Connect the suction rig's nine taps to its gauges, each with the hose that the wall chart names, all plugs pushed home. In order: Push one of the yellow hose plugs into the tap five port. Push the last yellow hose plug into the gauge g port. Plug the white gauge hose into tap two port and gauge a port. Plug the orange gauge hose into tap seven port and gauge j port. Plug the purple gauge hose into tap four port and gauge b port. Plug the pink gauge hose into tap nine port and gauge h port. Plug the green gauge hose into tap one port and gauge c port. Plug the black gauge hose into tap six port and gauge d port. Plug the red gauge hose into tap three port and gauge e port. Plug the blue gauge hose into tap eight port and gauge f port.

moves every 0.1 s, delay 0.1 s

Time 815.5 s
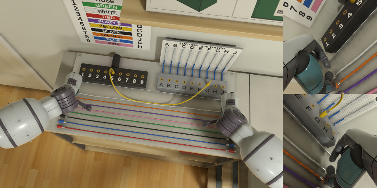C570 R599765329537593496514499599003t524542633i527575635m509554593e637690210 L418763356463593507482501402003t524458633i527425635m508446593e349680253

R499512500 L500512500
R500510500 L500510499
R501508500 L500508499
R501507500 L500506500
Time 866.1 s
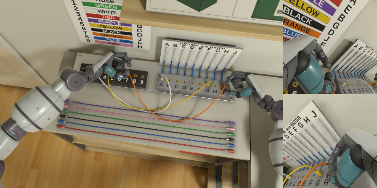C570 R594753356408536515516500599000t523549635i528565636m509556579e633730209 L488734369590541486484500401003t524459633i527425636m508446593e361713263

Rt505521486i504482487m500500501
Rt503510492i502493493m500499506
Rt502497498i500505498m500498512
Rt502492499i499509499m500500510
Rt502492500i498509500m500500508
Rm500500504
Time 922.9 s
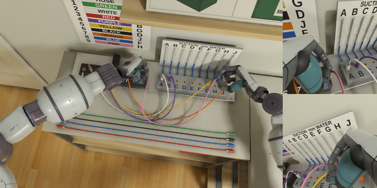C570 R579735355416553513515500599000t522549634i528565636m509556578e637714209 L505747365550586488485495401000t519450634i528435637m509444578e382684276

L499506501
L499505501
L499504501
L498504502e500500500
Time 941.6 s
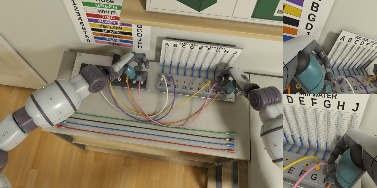C570 R586754358453588508516499599000t522547633i528565634m509554588e634704216 L507733366582556487485500401003t524459633i527425635m508446593e372697272

Rm500500499
R501518500t503508498i501493498
hold
Rt503509497i501492497m500500499
hold
Rt503511496
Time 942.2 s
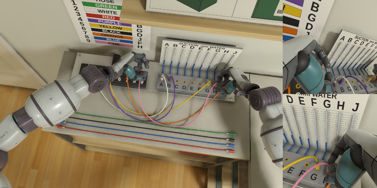C570 R586754358453588508516499599000t522547633i528565634m509555587e634704216 L507733366582556487485500401003t524459633i527425635m508446593e372697272

Ri502491496m500500499
Rt503512496i502490496
R500517500m500500499
R500511500t503513495m500500499
R500506500i500489495
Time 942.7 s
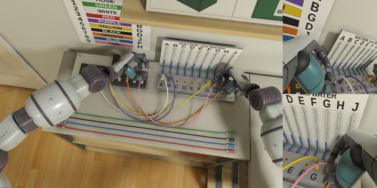C570 R587754358453588508516499599000t523548633i530565634m509555586e634704216 L507733366582556487485500401003t524459633i527425635m508446593e372697272

R500502500t503513494m500500499
R499500500m500500499
R499499500t500510495i495492496
Ri494493496
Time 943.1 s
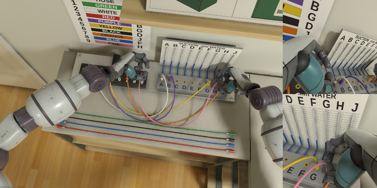C570 R587753358453588507516500599000t526548634i535563635m509555585e634704216 L507733366582556487484500401003t524459633i527425635m508446593e372697272

Ri496492495m500500501
Rt503511495i501490494
Rt504511494
R501501500t504512494i502489493
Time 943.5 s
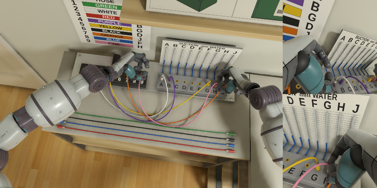C570 R586753358453588507515500599000t521548634i528565636m509555585e634704216 L507733366582556487485500401003t524459633i527425635m508446593e372697271

Rm500500499
Rt504513493i502488492
hold
Rt502514492i498488492m500500499
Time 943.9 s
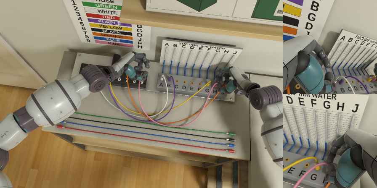C570 R586753358453588507515500599000t521548634i528565636m509555585e634704216 L507733366582556487485500401003t524459633i527425635m508446593e372697272

R500501500i503487491
Rt505515492i503486491m500500499
hold
R501500500t505516491i503485490m500500499
Rt505517491
Rt505517490m500500499
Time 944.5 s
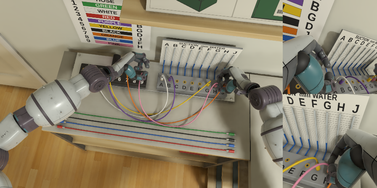C570 R586752358453588507515500599000t521548634i528565636m509555583e634704216 L507733366582556487485500401003t524459633i527425635m508446593e372697271

Rt505518490i503484489
Rt505517491i503485490
Rt504509494i501493494m500500503
Rt503498498i499505498m499500507
Rt503493499i499510499m499500508
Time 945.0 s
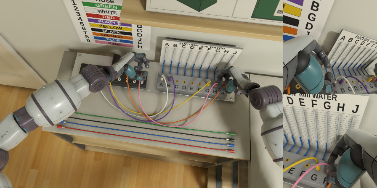C570 R586752358453588507515500599000t521548634i528565636m509555584e634704216 L507733366582556487485500401003t524459633i527425635m508446593e372697271

Rt504492500i499511500m500500503
Rt501494501i499507501m500500503
R499500500m500500503
Rt499500500
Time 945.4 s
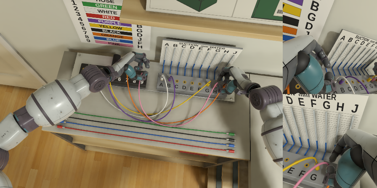C570 R587753358453588507516500599003t525541633i527576635m509554590e634704216 L507733366582556487484500401003t524459633i527425635m508446593e372697272

R500499500i500499500 L499499500
R502495500500500499500 L498495500500500502500
R504489499500500496500 L495490500500500506500
R506483497499500493500 L492486499501500512500
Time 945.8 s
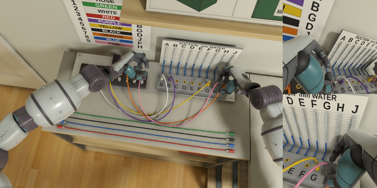C570 R587751358455589507515500599003t524541633i527575635m508554593e634702216 L506732367580558487485500401003t524459633i527425635m508446593e372694271

R507479495498500490500 L487484498502500516500
R507478493498500488500 L482484496503500519500e500464497
R507479489498500487500e501489500 L476487494503500520500e497466494
R507480484498500488500e505480492 L471488490502500519500e492470491
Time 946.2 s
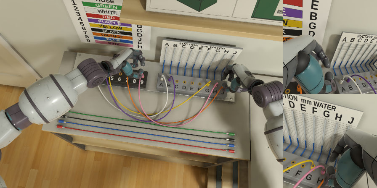C570 R591743355469595505515500599003t524541633i527575635m508554593e635696215 L499727365564576490485500401003t524459633i527425635m508446593e371681270

R506482480498500488500e507476488 L465491487502500519500e488474488
R505482476499500488500e508481486 L459493483502500519500e483478484
R504487472498499489500e509487485 L454496480502500519500e480481482
R504491471498499489500 L452500479501501518500e478485480
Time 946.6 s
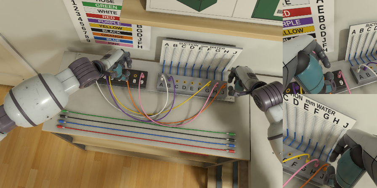C570 R594735345486599503516499599003t524541633i527575635m508554593e638688209 L482724360542591494486500401003t524459633i527425635m508446593e363671263

R503494471498500490500 L453501479501501516500e477489479
R502497471498500491500 L453504479501500515500e476493478
R501500470497500492500 L453506478501500514500e477495478
R501502471498500492500 L453507478501501514500e477496477
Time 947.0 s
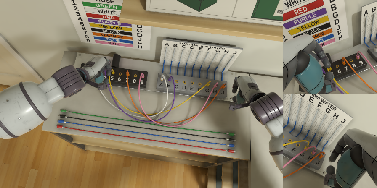C570 R596733334499600501515499599003t524541633i527575635m508554593e641685203 L462725352522597497486500401003t524459633i527425635m508446593e355668256

R501504471498500492500 L453510478501501514500
R501507470498500492500 L455513477500500514500
R501510471498500492500 L456515478500500513500e478516480
R500514472498500491500 L456518479501500514500
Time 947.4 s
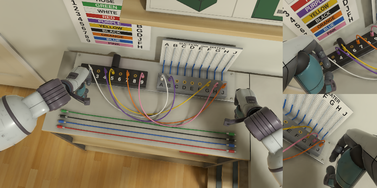C570 R596735319512599499515499599003t524541633i527575635m508554593e645686193 L439729342501600500486500401003t524459633i527425635m508446593e341671243

R500517473497500491500 L457523479501500514500
R499521475497500491500e503502493 L462526480501500515500
R500525479498500492500e502503495 L468530483501500515500
R500527484498500492500e500505500 L476531488500500514500
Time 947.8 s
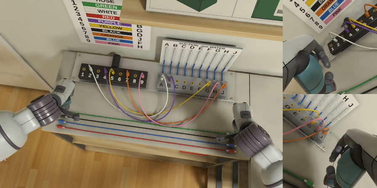C570 R597743308525597497515500599003t524541633i527575635m508554593e647687189 L420739334480598504486501401003t524459633i527425635m508446593e334677236

R500527489498500493500e499506503 L484531492500500511500
R498525495499500496500e500506502 L492528495500500507500
R499519498e499505503 L496522497
R500509499 L499511499
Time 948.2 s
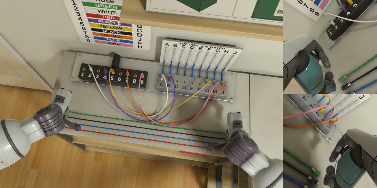C570 R597754304533594495515500599003t524541633i527575635m508554593e647690190 L413752331467594504487500401003t524459633i527425635m508446593e334679236

R500502499
hold
hold
R498509501500499499500 L502508500501501501500
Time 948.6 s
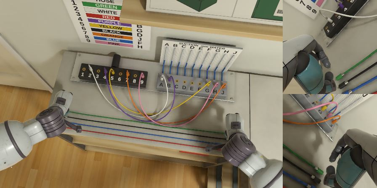C570 R597755303533594495515500599003t524541633i527575635m508554593e647690190 L413753331467594504487500401003t524459633i527425635m508446593e334680236

R495518502500499498500 L504517500501501502500
R495522502501500497500 L504521500501501503500
R497520502501500497500 L503521500501501503500
R498518501 L501518500
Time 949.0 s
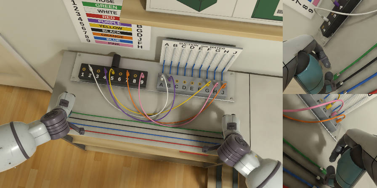C570 R595762304536593495515499599003t524541633i527575635m508554593e646693193 L414760331464593506485501401003t524459633i527425635m508446593e336682239

R498516500 L501516500501500501500e502502504
R499514500 L500513500e503501504
R500511500 L500511500e501502502
R500509500500500499500 L500509499
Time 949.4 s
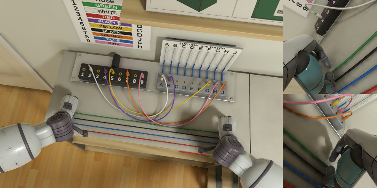C570 R595769304537593496515499599003t524541633i527575635m508554593e646695194 L414767331463592507485501401003t524459633i527425635m508446593e337683241

R500506500 L500506500
L500503500
hold
hold
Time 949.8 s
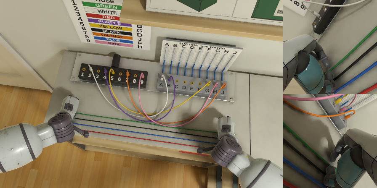C570 R595770304538592496514499599003t524541633i527575635m508554593e645696195 L414768331463592507485501401003t524458633i527425635m508446593e337684241

hold
Rt500503501i500497501 Lt500497500i500503500
Rt500504500i500496500 Lt500496500i500505500
Rt500504500i500496500
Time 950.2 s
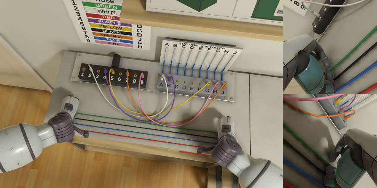C570 R595770304538592496514499599002t524542633i527574635m508554593e645696195 L414768331463592507485501401002t524458633i527425635m508446593e337684241

Rt500504500i500495500 Lt500497500i500505500
Lt500497500i501505500
Rt500503500i500496501
Rt500504500i500496501 Lt500502500i500500501
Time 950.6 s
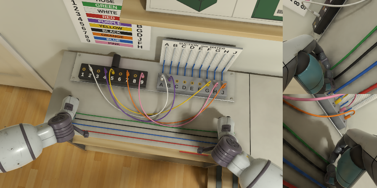C570 R595770304538592496514499599000t524547633i527569635m508554593e645696195 L414768331463593507485502401000t524454633i527432635m508446593e337684241

Rt500504500i500496500 Lt501493496i501507496m500500498
Rt500499500i501495500 Lt502485492i503515491m500501496
Ri500498499 Lt503479488i504520487
Rt501509495i501492496m500500498 Lm500500496
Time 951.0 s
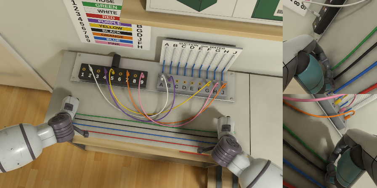C570 R595770304538593496514498599000t524547634i528567636m508554593e645696195 L414768331463593507485502401000t523454633i527432635m508446590e337684241

Rt503518491i503486491m500499496 Lm500500496
R501503499t504524486i505481487 Lt504481490i504517489m500500496
Ri504481487m500500496 Lt503485492i503514492m500500496
Rm500500496 Lt503487493i502512493m500500496
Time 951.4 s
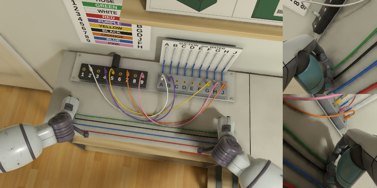C570 R595770304538593496514498599000t524549634i528566635m508554589e645696195 L414769331463593507485501401000t523452632i528434635m508446585e337684241

R501503499500500500500m500500496 Lt503484492i503514492m500500496
Rm500500496 Lt503485492m500500496
Rm500500496 Lt502484492i501515491m500499497
Rm500500496 Lt503482490i503517489
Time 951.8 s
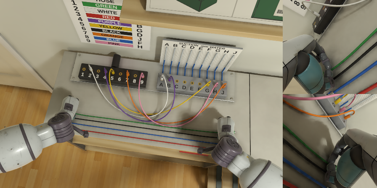C570 R595770304538593496514498599000t525549634i528566635m508554584e645696195 L414768331463593507485501401000t523452633i528434635m508446580e337684241

Rm500500496 Lt504480488i504519488m500498499
R501502500m500501497 Lt504479487i504520486
R500498500e500496500 L500498500
R500493500m500502499e500494500 L500494500i504520487
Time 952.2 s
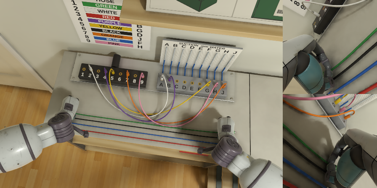C570 R595770304538593496514498599000t525549634i528566635m509555579e645695195 L414768331463593507485501401000t523451633i528435635m508444579e337684241

R500489500t503520488i504482489e501494498 L500490501t504480488i504518488
R499487500t502516490i503485491m500501498 L501488500t503484491i503515491m500500499
R499484501t502512493i502489494m500501498 L502485500t502488493i502511493m500500498
R499486500t501511494i502491495m500500499 L501486500t502489494i502510494
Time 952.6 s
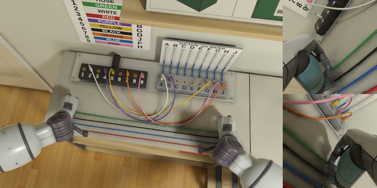C570 R595766304538593496515498599000t524549634i528566635m509556578e645694194 L415765331463593507485502401000t523452633i528435636m508444578e337682241

R499492500 L501491500m501500500
Lm500500501
Rm500500501 L500500500
hold
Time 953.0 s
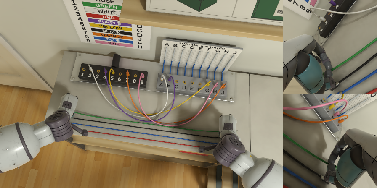C570 R594762304538593496514498599000t525549634i528566635m509556577e646693194 L415761331463592507485501401000t524452634i529435636m509444578e336681240

hold
L500500500
hold
hold
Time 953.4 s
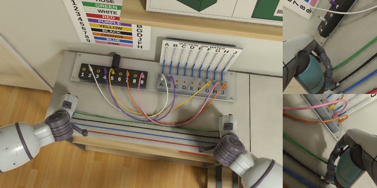C570 R594762304538592496514498599000t525549634i528566635m508556578e645693194 L415761331463592507485501401000t524452634i529435636m509444578e336681240

hold
R499486502501500506500 L500487502499500494500
R496472505502500513500 L500473505498500487500
R491463510502500517500t501512493i501489494e504490490 L500463509498500483500t502488494i501511494m500500501e488496482
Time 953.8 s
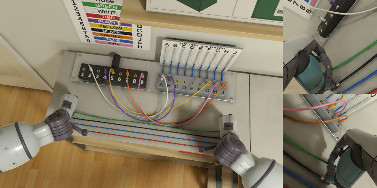C570 R594759305532595497515498599000t525549634i528566635m508556578e647692191 L415757332468595506485501401000t524452634i529435636m509444578e334681237

R485461516502500518500e501489497 L502461514498500482500e492493486
R480462523502500519500t502515491i503487492e497491506 L504461521498500482500t502486492i501513492
R476465528502500519500t502517490i503485491e494493513 L505465525497500482500t502484491i501515490
R472468531502500518500t503519488i504483489e492495518 L506467527498500482500t503481489i502517488
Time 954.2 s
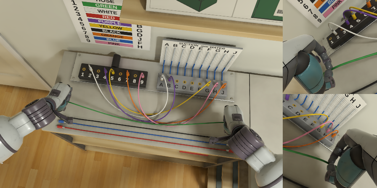C570 R585743313506600500515499599000t524549634i528566635m509556578e645688194 L418741338493600502485501401000t524452634i529435636m509444579e332678233

R470470532503499517500t503521487i504482488e490495521 L507470527498500482500t503482490i503517489
R469474532503500517500t503523485i504480486 L507474528498500482500t504482489
R468476534503500518500t504523485 L508477529498500483500t504480488i504519487
R467482535503500518500 L508481530498500483500t505477486i505521485
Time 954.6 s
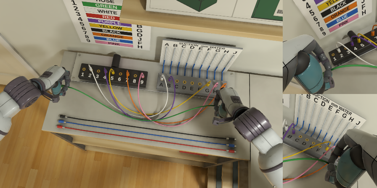C570 R571730328480598504515499599000t524549634i528566635m509556578e641686204 L422728350519598498485501401000t523452634i528435636m509444579e335677237

R467485535503500518500e486506525 L508484531498500482500
R467488535503500519500e485507525 L508488530498499481500
R468491534503500519500e485511524 L508492528498499481500
R470496531503500519500e487516520 L507497527498500481500
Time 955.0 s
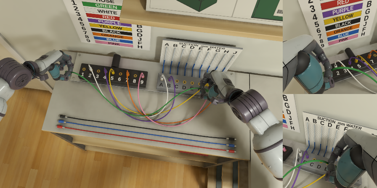C570 R558724341458591506515500599000t524549634i528566635m509556578e636688213 L427721361541591494485500401000t523451634i528435636m509444579e338679242

R473502528503501520500e488521518 L507502524498500481500
R477506525504501520500e491524513 L506506521498499481500
R480510521504500520500 L505509518498499481500
R484513517503500520500 L504512514498500481500
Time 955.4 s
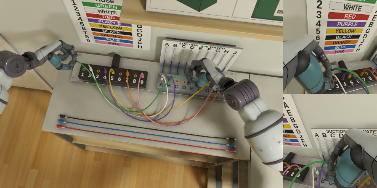C570 R544723355432572510515500599000t524549634i528566635m509556578e629699222 L431721373567573490485500401000t523451634i528435636m509444579e343689249

R487515514503500519500 L503515512498500480500
R490518510503500519500 L502519508498500480500
R494521507503501519500 L502520505497500481500
R497522504502501515500 L501521503498499486500
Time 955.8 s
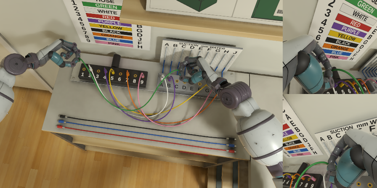C570 R537728361414550513515500599000t524549634i528566635m509556578e627715223 L433726377585551487485500401000t523451634i528435636m509444579e345703251

R499522502501500510500 L501521501499499491500
R499514500501500505500t503521487i504481488 L501513499499500495500t505479487i505520486
Rt503519488i503483489e500503498 L501505499t504481488i504518487m500500499
Rt502516491i502486492 Lt503484491i503515490
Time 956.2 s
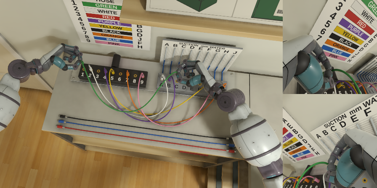C570 R537735362409539514515500599000t524549634i528566635m509556578e625723223 L434732378590541486485500401000t523451634i528435636m509444579e346709251

Rt502512493i502490494m500500499 Lt503488493i503511493
L500501500
Ri500490494 Lt501488494
Rt501512493m500500501 Li495509494
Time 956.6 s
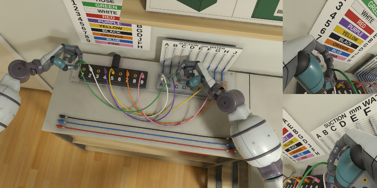C570 R537735362409539514515500599000t524549635i528566636m509556577e625723222 L434733378590541486485500401000t527452634i536436636m509444578e346709251

R499500500 L500500500
Lm500500501
Lt502490494
Lt503489494i501511493
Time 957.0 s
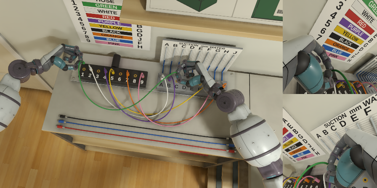C570 R536735362409539514515500599000t524549635i528566636m508556578e625723223 L434733378590541486485500401000t522451634i529434637m509444578e346709251

hold
hold
hold
hold
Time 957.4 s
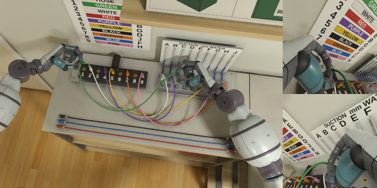C570 R536735362409539514515500599000t524549635i528566636m508556578e625723223 L434733378590541486485500401000t523451634i530435637m509444579e346709251

R499506501499500496500 Li500512492
R497513502499500492500 Lt503488493
R496514502499500491500t502513493i502489494
R497515502498500490500 Lt504489494i502511493
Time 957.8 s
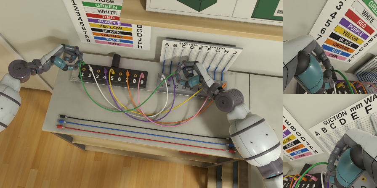C570 R536739363412546513515500599000t524549635i528566636m508556578e625720224 L434733378590541486485500401000t521451634i527434637m509444579e346709251

R497515502498500490500t501514492i501488493
R496515501499500490500t500513492i499489493
R496515501499501490500t500512493i499489494e498485506
R497514502499501490500t501514492i501488493e497485507
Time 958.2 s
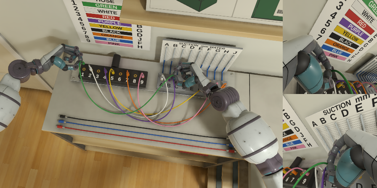C570 R535746363420558512515500599000t524549635i527566636m509556578e624715227 L434733378590541486485500401000t521451634i527434637m509444579e346709251

R498508501499500494500t502513492e497490506
Rt502513493i502489494e499497502
R501500500500500499500t501512493
hold
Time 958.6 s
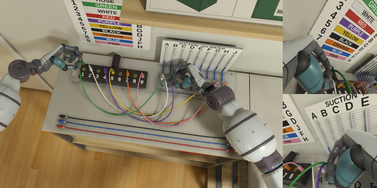C570 R534749364424564512515500599000t526549635i531566636m509556578e623712228 L434733378590541486485500401000t521451634i527434637m509444579e346709251

Ri498490494
hold
hold
hold
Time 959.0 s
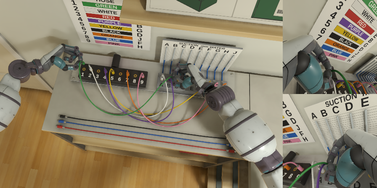C570 R534749364424564512515500599000t524549634i530566636m509556578e623712228 L434733378590541486485500401000t521451634i528434637m509444579e346709251

R499500499
hold
hold
hold
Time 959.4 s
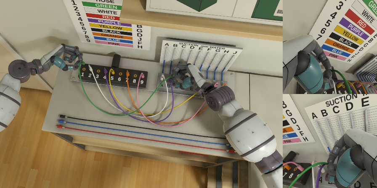C570 R534749363424564512515500599000t524549634i530566636m509556578e623712228 L434733378590541486485500401000t521451634i528434637m509444579e346709251

R500500497
R499501494
R500504495
R501506499
R501507501
